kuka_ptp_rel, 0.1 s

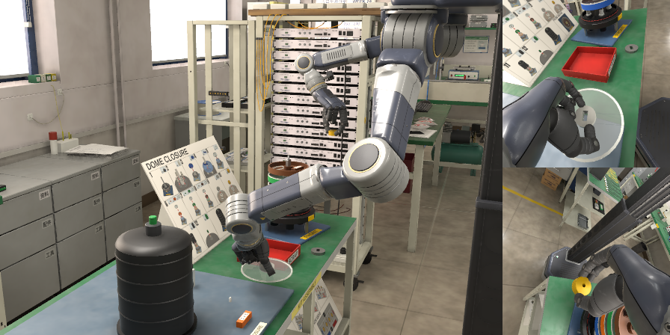R joints 54 86 -105 66 111 -107 -149, 410 -363 288, 0 0 -100, -95 32 0, 24, tips 14 25 124, 23 64 125, 6 64 126, -10 42 56, -22 42 51. L joints 82 42 -104 64 96 -61 -67, 368 254 57, -29 -25 -92, -65 76 -1, 19, tips 17 -23 107, 17 -69 108, 6 -45 63, -10 -43 56, -22 -41 51. Torso joints 770. Base. Camera -111 1341 611, 42 -87 -25, -90 -44 0

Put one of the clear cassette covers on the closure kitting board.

R: GRIP(8.8)
L: PTP_REL {A1 -0.37, A2 -0.99, A3 1.03, A4 -3.28, A5 0.54, A6 -0.02, A7 -2.67}
L: GRIP(3.9)
